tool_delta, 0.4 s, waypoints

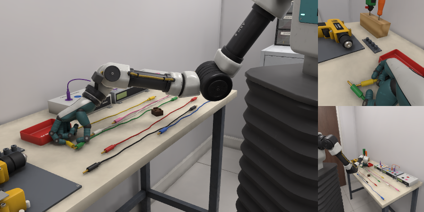R -246 391 788, 6 88 -48, -99 0 -11, 15, tips 17 26 106, 17 68 108, 6 44 74, -10 40 67, -22 39 59. Base. Camera 390, 0 33 94, 100 1 0

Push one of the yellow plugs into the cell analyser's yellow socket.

R500503500505501489499t500500500i500499500m500500500r500501499l500500500 B500500500
